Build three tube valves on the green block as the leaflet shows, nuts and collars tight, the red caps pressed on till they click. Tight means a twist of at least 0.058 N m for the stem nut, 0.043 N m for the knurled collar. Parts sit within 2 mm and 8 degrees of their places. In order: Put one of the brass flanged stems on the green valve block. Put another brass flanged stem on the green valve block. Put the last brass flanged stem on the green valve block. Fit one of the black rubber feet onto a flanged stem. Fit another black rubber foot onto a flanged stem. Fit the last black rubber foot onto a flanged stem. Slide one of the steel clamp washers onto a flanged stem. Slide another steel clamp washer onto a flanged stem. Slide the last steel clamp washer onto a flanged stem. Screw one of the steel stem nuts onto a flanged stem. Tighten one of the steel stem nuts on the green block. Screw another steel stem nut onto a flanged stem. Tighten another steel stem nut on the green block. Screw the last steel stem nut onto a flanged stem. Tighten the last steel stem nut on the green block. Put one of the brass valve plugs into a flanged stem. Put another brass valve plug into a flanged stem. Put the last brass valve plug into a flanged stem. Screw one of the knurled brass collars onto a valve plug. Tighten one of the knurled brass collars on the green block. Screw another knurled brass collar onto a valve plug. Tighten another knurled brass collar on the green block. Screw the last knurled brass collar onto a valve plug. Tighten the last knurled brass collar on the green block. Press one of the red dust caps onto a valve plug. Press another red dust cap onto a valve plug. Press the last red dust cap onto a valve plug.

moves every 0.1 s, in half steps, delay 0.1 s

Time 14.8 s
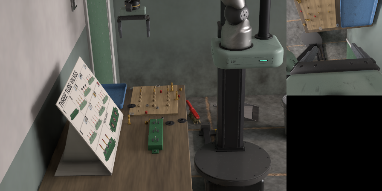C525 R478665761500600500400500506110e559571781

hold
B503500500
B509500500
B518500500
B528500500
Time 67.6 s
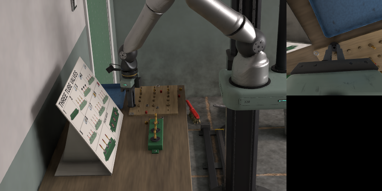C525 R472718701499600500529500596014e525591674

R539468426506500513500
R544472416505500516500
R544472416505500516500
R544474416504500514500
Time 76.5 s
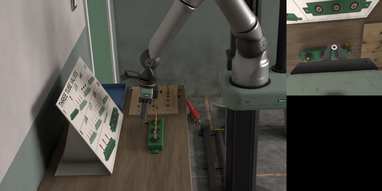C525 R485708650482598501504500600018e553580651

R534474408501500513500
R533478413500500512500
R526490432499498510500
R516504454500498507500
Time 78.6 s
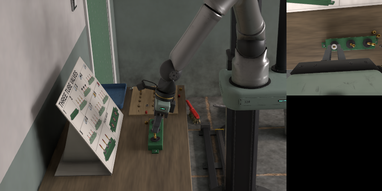C525 R495708623475597501504500600018e568583636

R497502502499500475500
R497502502499500475500
R497504502500500477500
R500506500500500486500
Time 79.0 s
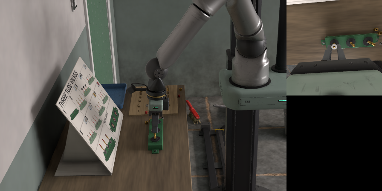C525 R495708623495600500504500600018e560585638

R502506499
hold
hold
R501500502
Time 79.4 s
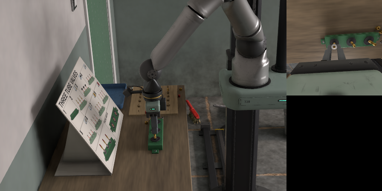C525 R495709623501600500504500600018e557587637

hold
hold
R500518500
R500536500
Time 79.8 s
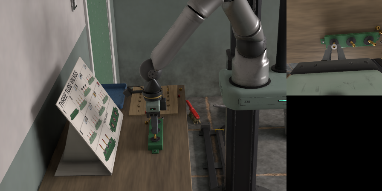C525 R495709624501600500504500600018e557587637

R500534500
R500520500
R498510501
R498504501500500500511
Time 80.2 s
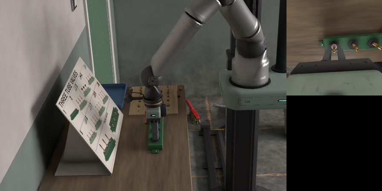C525 R495715624501600500504500600018e554590635

hold
hold
hold
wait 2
R502468499
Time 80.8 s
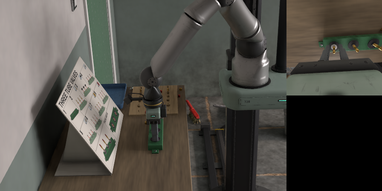C525 R495716624501600500504500600029e554590635

R500440504
R502434529
R503446557500496500500
R504470582500494500500
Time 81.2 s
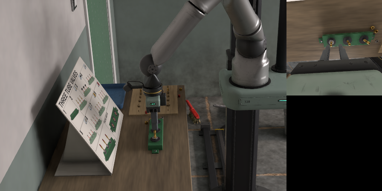C525 R495704628501600500503500600029e558584640

R505498596500494500500
R504510601500494500500
R505510603500494500500
R505510603500494500500
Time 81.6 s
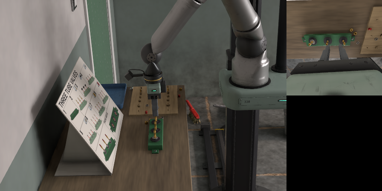C525 R496703649501600500498500600029e557578651

R504510601500494500500
R506510600502494499500
R504508601503494501500
R505508603501494502500
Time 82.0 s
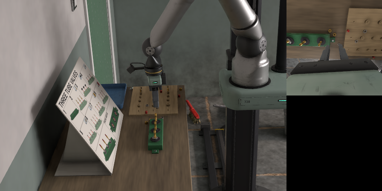C525 R497705672501600500493500600029e552575661

R505510603500496500500
R505510603500496500500e473504543
R506510600500494500500
R506510600500494500500
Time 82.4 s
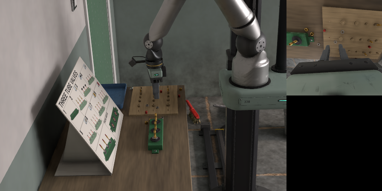C525 R498707695500600500489500599029e546575672

R505510603500494500500
R505510603503494501500
R505510603503494501500
R504508601500494500500
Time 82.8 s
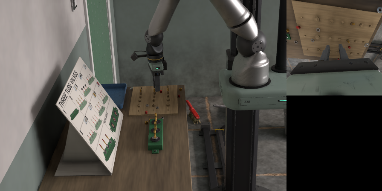C525 R499710718500600500484500599029e540576684

R504508601500494500500
R507510602500494500500
R507512597500494500500
R503516576501496502500
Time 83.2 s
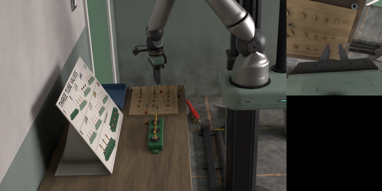C525 R501712741501600499480501598029e535579698

R503520550
R501514525
hold
hold
